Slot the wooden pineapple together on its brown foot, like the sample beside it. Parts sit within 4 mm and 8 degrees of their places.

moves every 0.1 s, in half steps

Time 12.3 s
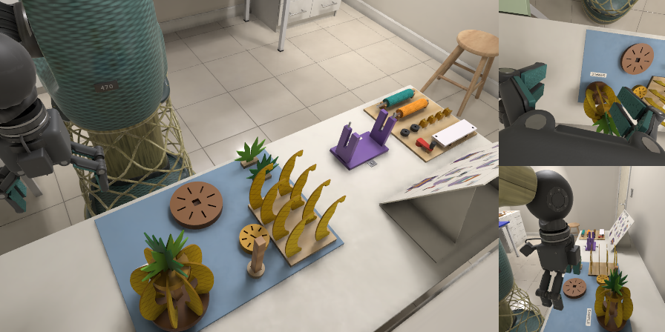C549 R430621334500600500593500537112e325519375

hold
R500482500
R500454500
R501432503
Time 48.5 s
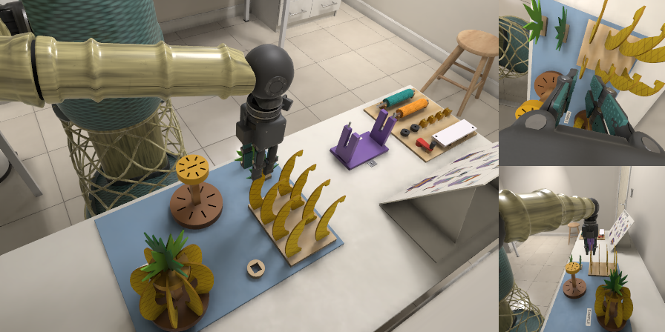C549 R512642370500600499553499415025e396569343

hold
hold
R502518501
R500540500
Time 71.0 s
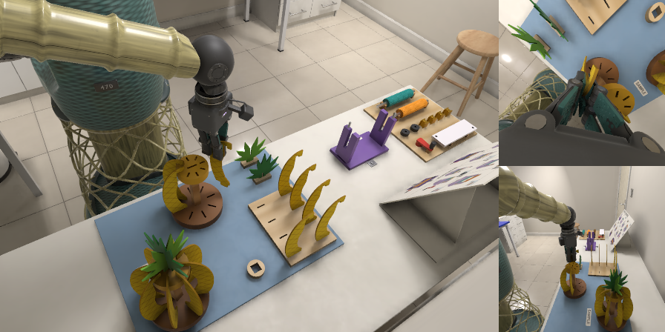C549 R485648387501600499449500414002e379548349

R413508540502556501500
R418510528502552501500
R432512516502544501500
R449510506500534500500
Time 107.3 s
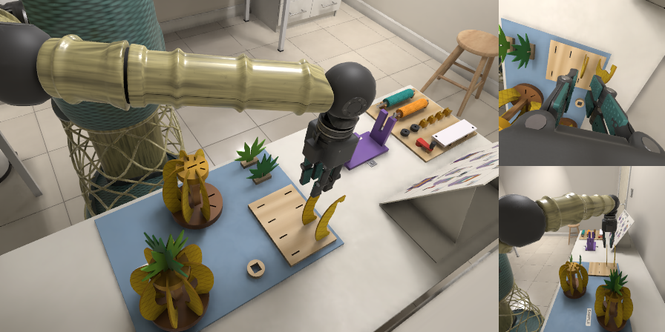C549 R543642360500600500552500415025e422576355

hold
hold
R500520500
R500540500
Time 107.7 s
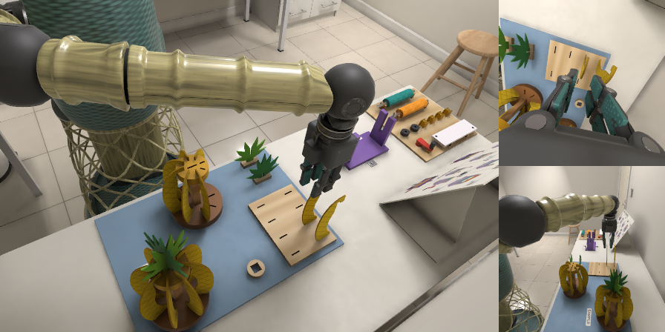C549 R543642360500600500552500415025e423577355

R501556498
R502560496
R501550498
R500536500
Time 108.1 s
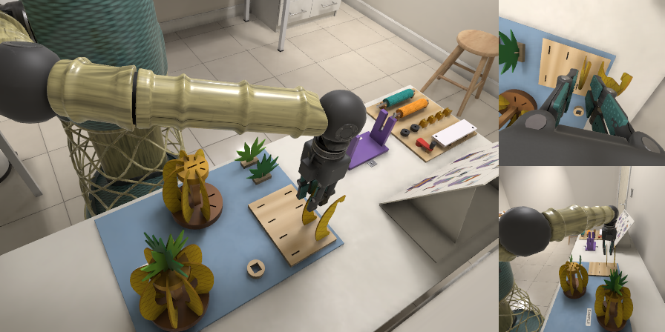C549 R543655360500600500552500415025e423583353

R500520500
R500510500500500500475
hold
hold
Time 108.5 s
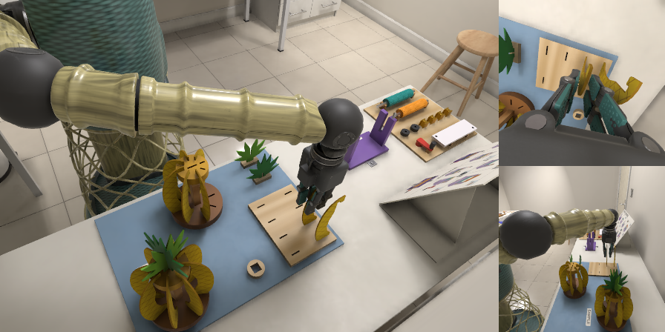C549 R543659359500600500552500415009e424584353

hold
hold
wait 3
R500478500
R499458502500504500500
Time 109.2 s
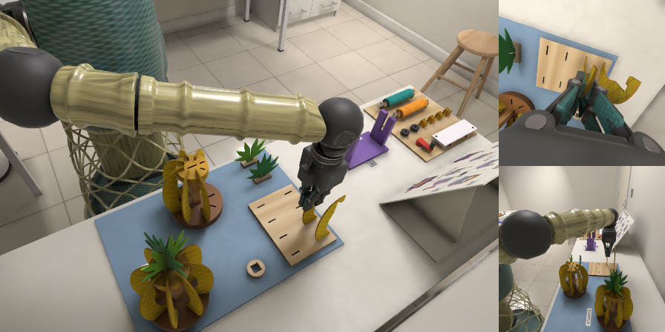C549 R543657359500600500552500415002e424584353

R490458507498518499500
R483468510498534499500
R476478516500548500500
R470484518502560501500
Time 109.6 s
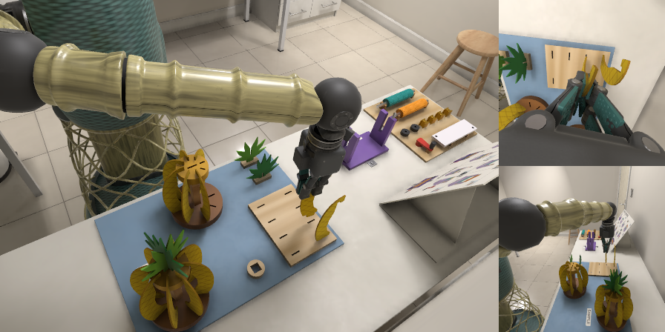C549 R540650362501600499530499405002e420576353

R466490522502570501500
R464492523500576500500
R461494524500582500500e472446510
R458496525500586500500e472442514
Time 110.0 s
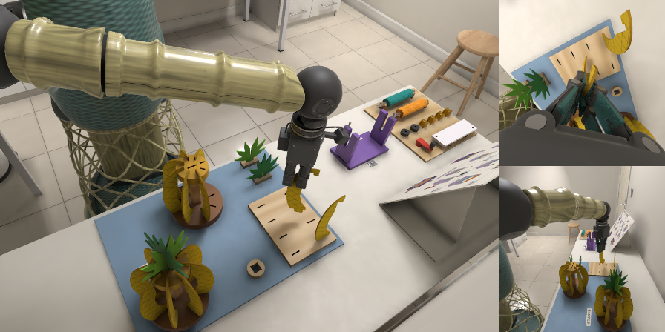C549 R532648367501600499473499404002e414566354

R456498526500588500500e471444516
R455502528503590499500e474444519
R456502526503592499500
R456502526500592500500
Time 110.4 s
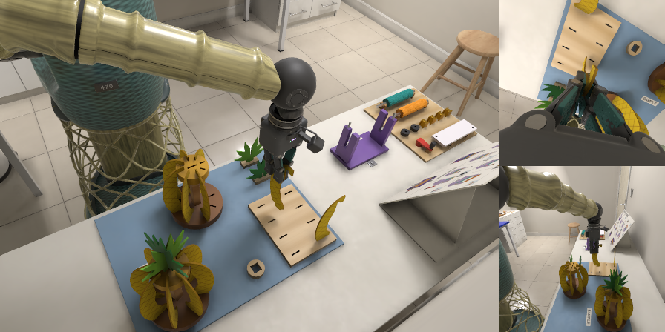C549 R523649372501600500423501436002e408553359

R455502528500592500500
R456502526500590500500
R456502525502588501500
R456504525502588501500
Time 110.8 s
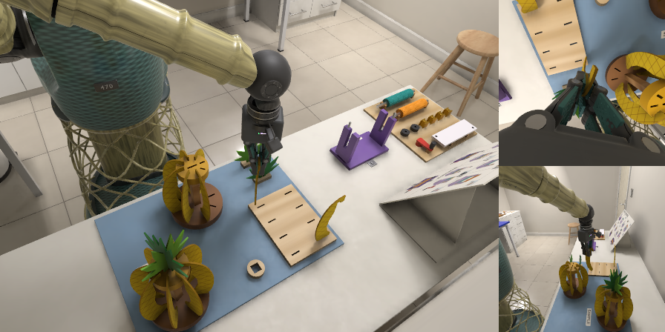C549 R512650378501600500400501509002e403540367

R458504525500584500500e493440560
R459504524500580500500e489454545
R463502521500572500500e483472523
R465504515502564501500
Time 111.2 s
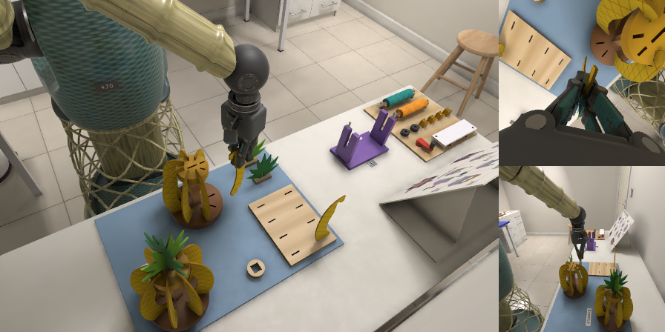C549 R502651384501600499423501564002e400529377

R469502511502554501500
R474500510500542500500
R481500503499524502500
R487500494
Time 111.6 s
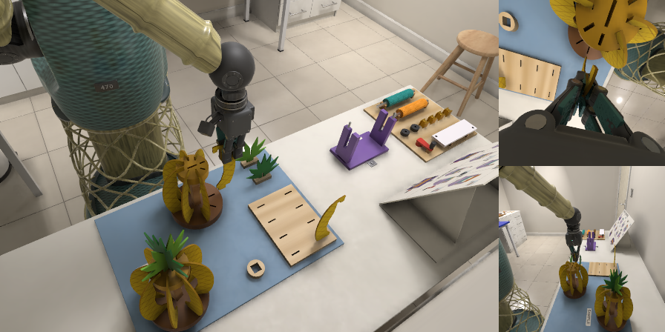C549 R497651385500600499448501585002e398524383

R493502495
hold
hold
hold
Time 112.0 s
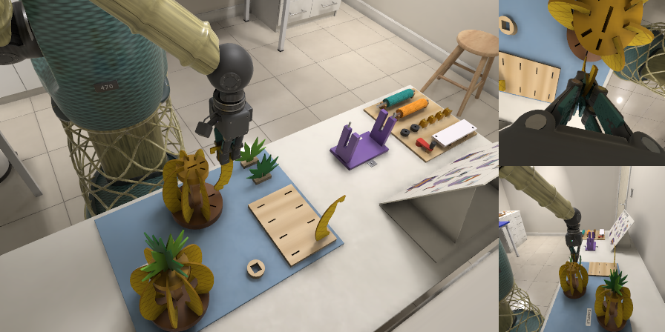C549 R496651385500600500448500585002e398524383

hold
hold
hold
R486504492501500498500
R474508484
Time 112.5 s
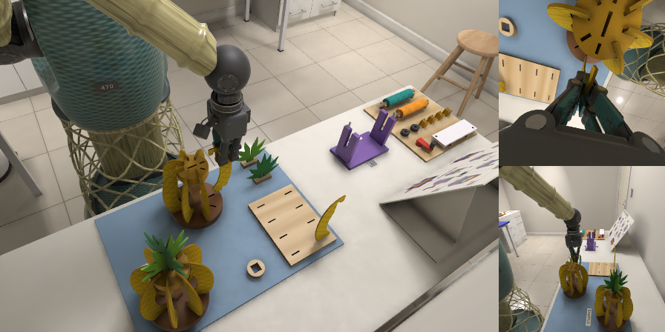C549 R494652383501600500448500585002e397523382

R471506485
R481502489
R491502496
R496504498
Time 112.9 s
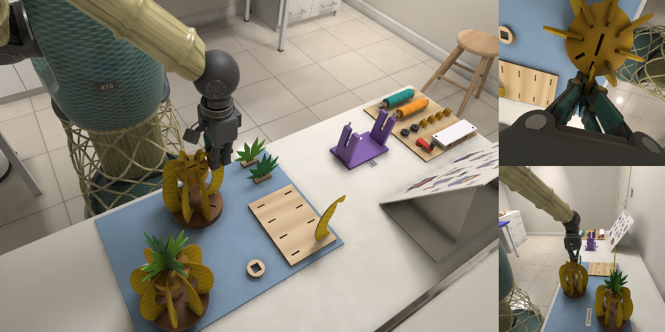C549 R490653382501600500448500585002e393523380

R498508499
R500508500
R502506501
hold
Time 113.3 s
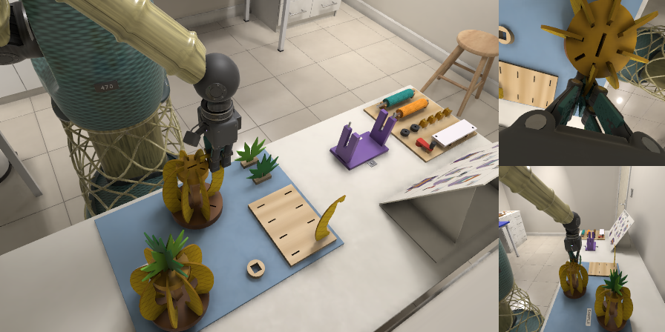C549 R490654381501600500448500585002e394524380

hold
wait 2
R498504499
R498506499
R500508500
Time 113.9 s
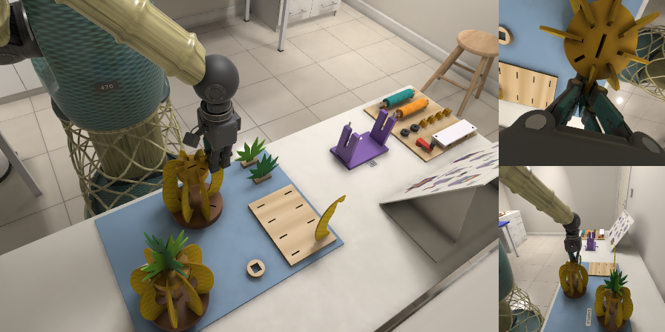C549 R490655381501600500448500585002e394524380

R500506500
R499506502
R500500500
R500498500
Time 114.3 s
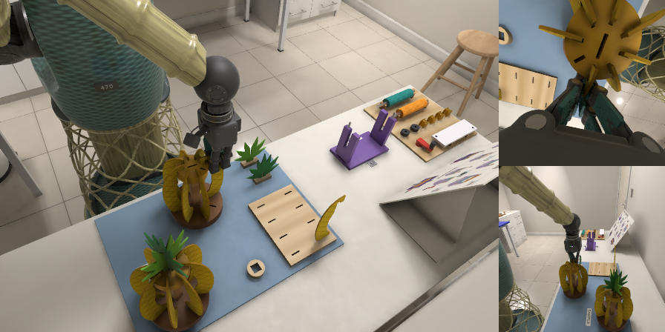C549 R490656381500600500448501585002e395524380

hold
hold
hold
hold
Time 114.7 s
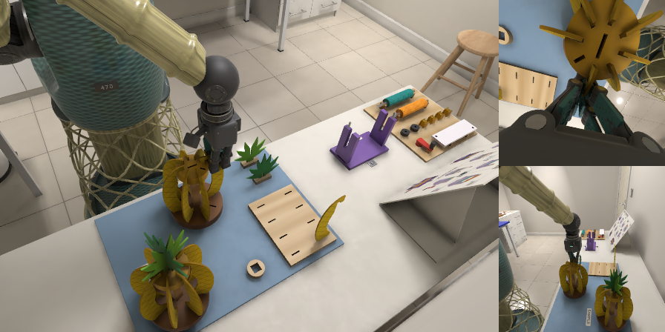C549 R490656381501600500448500585002e395524380

R500498500
R500496500
hold
R499500502
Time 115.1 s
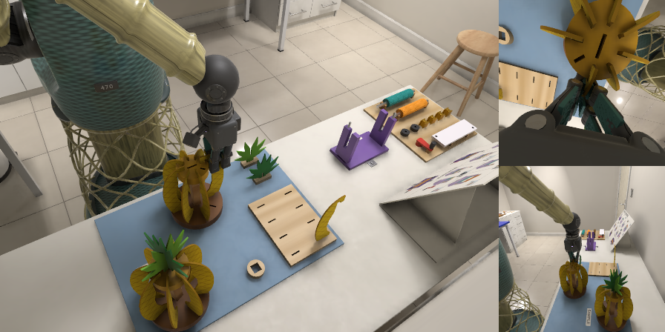C549 R490655381501600500448500585002e394524380

R499504502
R500506500
R500506500
R500500500
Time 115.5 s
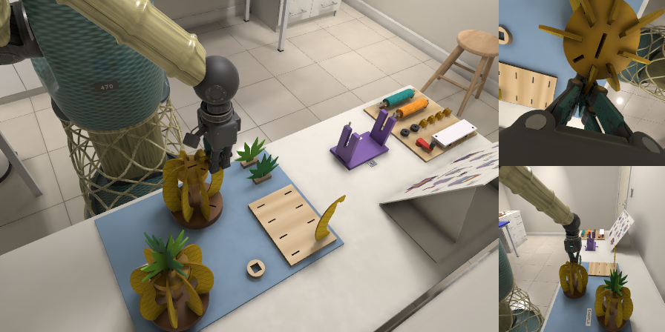C549 R490656382500600500448500585002e395524380

hold
hold
hold
hold
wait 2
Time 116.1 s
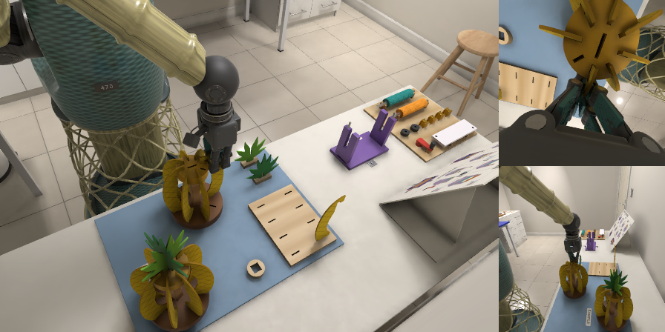C549 R490656381501600500448500585002e395524380

R502498501
R503496499
hold
R500502500
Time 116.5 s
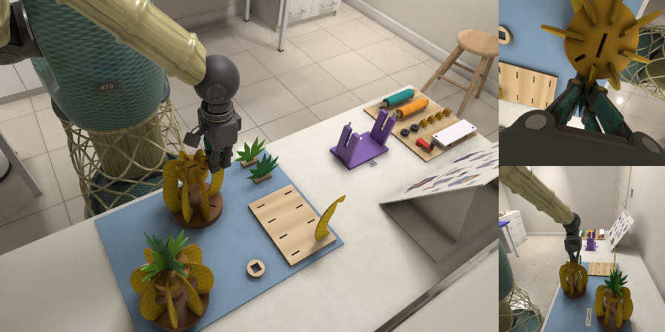C549 R490655381501600500448500585002e395524380

R500504500
R500506500
R500506500
R500500500
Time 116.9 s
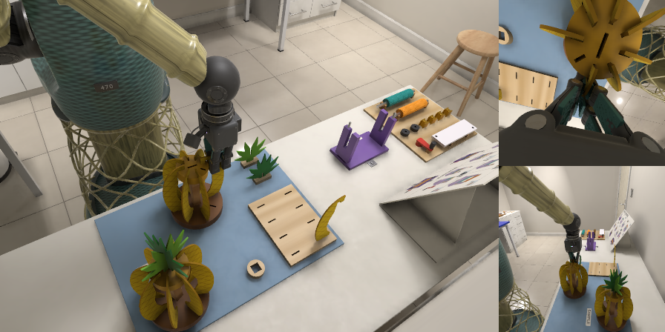C549 R490656381500600500448500585002e395524380

hold
hold
hold
hold
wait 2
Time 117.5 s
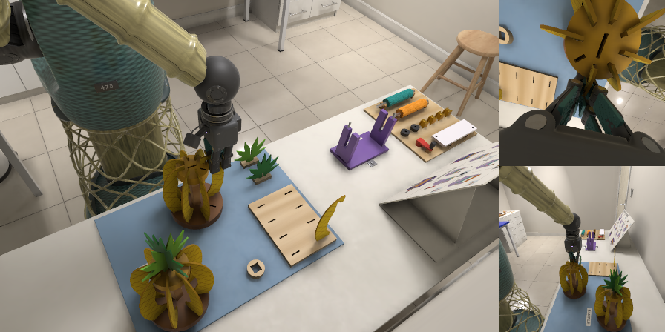C549 R490656381501600500448500585002e395524380

R499498502
R499494502
R500498500
R500502500
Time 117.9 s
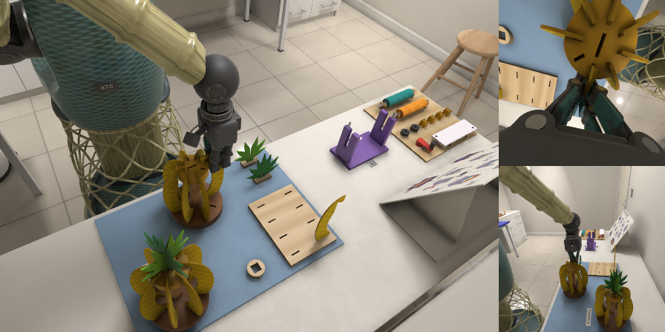C549 R490655381501600500448500585002e395524380

R500506500
R500506500
R500504500
R500504500
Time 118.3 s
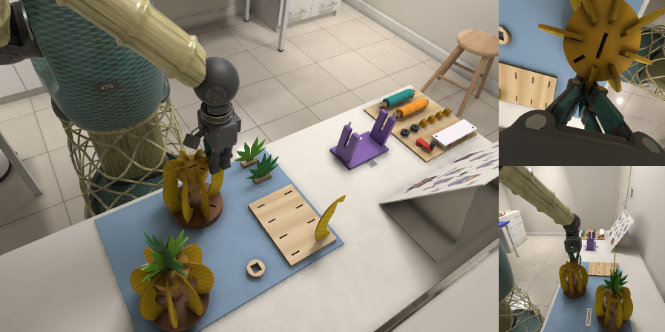C549 R490656381501600500448500585002e395524380

hold
hold
hold
R500500500500500500510
R500500500500500500507
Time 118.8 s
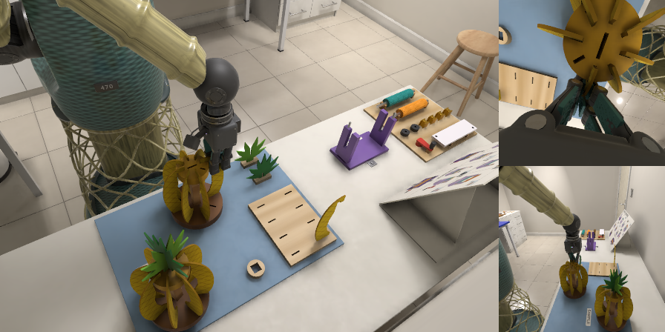C549 R490657381501600500448500585003e395524380

hold
hold
hold
hold
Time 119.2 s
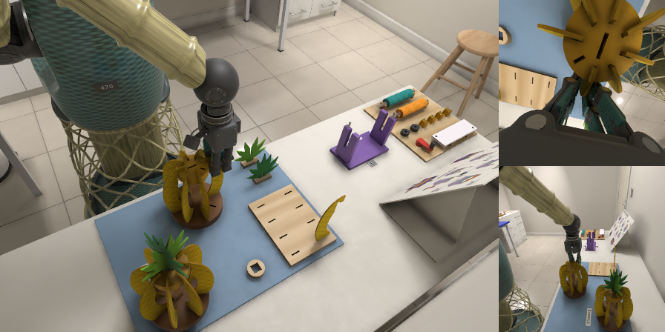C549 R490657381501600500448500585013e395524380

R502480501
R503456503
R503436503
R507430503500498500512
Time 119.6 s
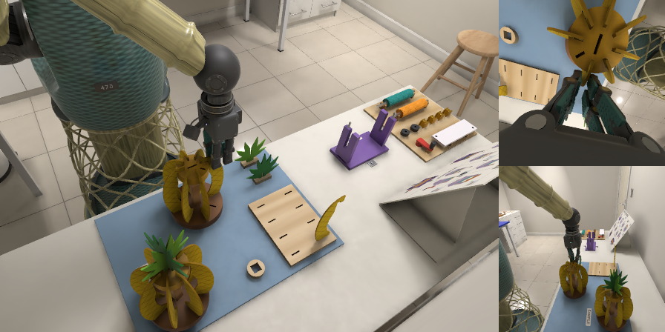C549 R491648382501600500448501585013e391522381

R515436500500482500500
R525448493500466500500
R534464487499452502500
R540476483499440502500
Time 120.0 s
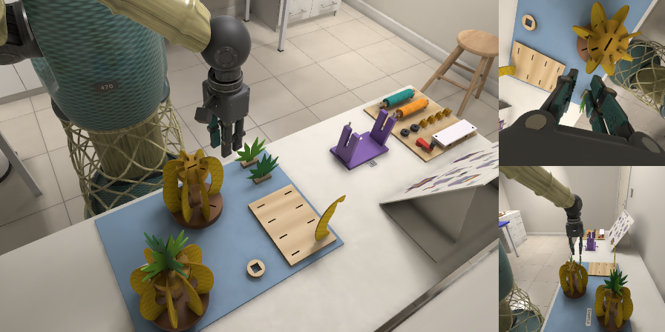C549 R496636380501600500429501571025e389523378

R546486479500430500500
R549490473500424500500
R551496468500418500500
R555500469500414500500
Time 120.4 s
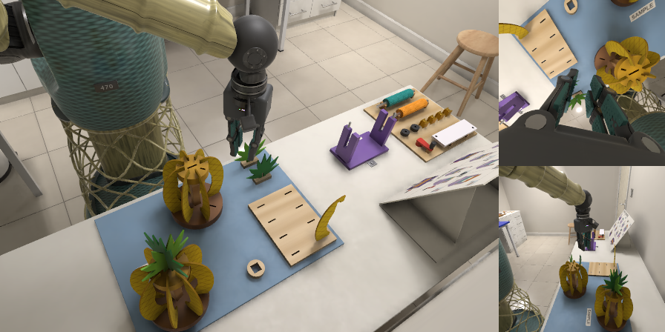C549 R506633375500600500402500520025e393535365

R557504468500412500500
R558506467500410500500
R558508467500410500500
R558510467500408500500
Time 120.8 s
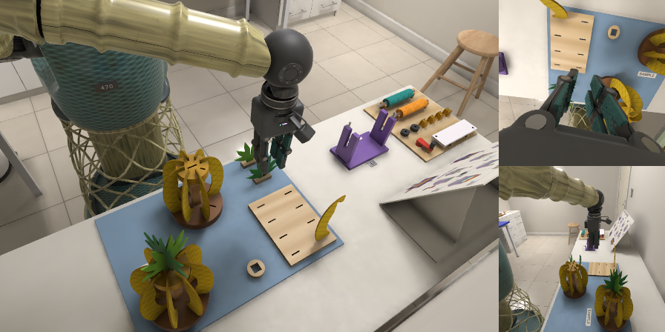C549 R519634367500600500412500453025e402552356

R558510467498408499500
R558512467498410499500
R556512468500410500500
R555512469500412500500
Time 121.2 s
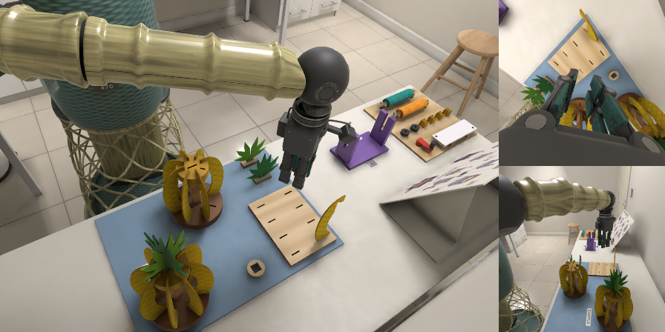C549 R532637360499600500463500407025e413567353

R553512469499416497500
R550512471499420497500
R544512474498426499500
R544510475498434499500
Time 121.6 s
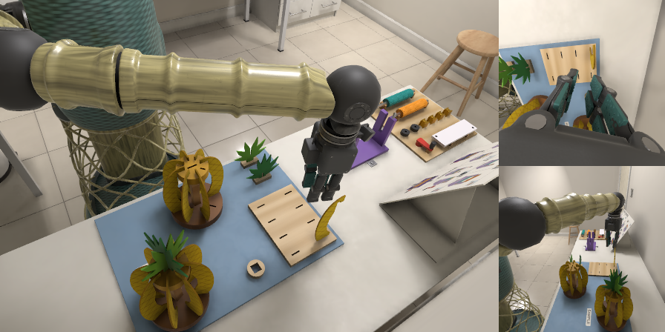C549 R543639353500600500523500403025e423578355

R537512481498446499500
R526510485498458499500
R512508492498476499500
R504506500
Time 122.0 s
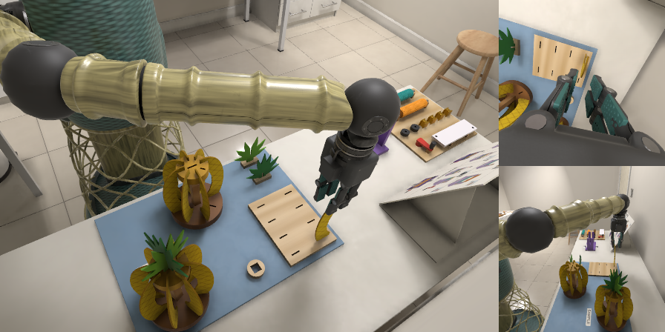C549 R549641349500600500551500414025e429584357

R501504503
R500502500500500500500
hold
hold
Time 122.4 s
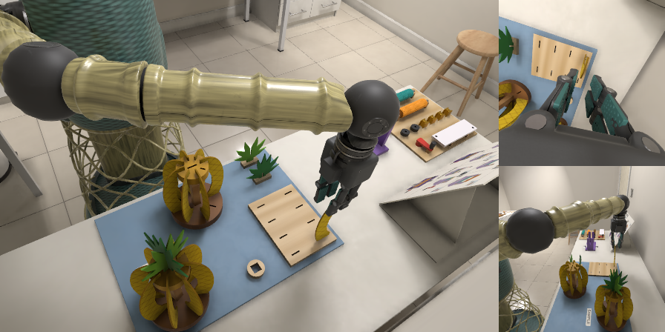C549 R549642349500600500553500415025e429584357

R499518502
R500540500
R501556498e501520494
R502560496
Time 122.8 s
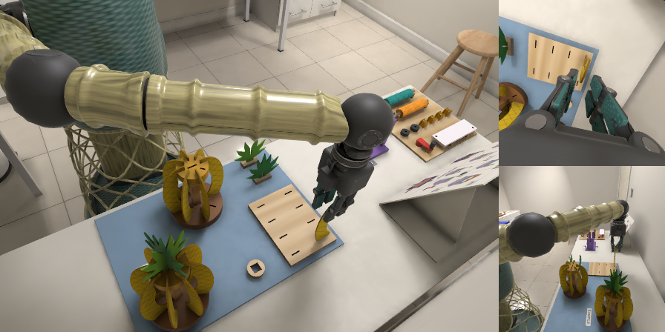C549 R549650349500600500553500415025e429587356

R501548498
R500534500
R500520500
R500510500500500500475
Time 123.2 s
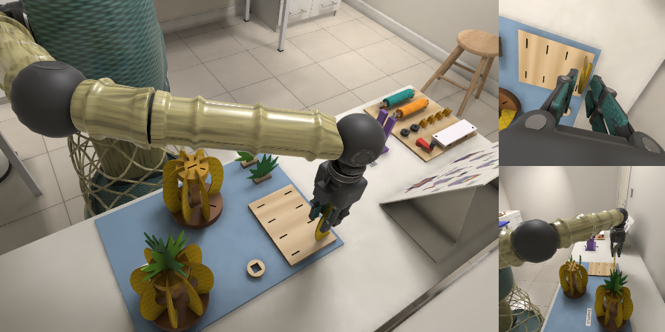C549 R549658349500600500553500415025e429591355

hold
hold
hold
hold
hold
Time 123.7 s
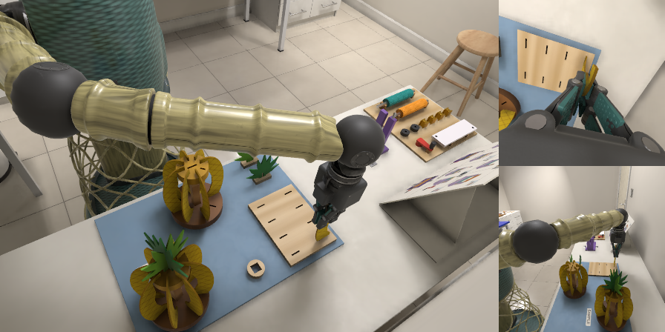C549 R549659349500600500553500415002e429592355

R499478502
R497458501500496500500
R484458506500480500500
R471472511500460500500
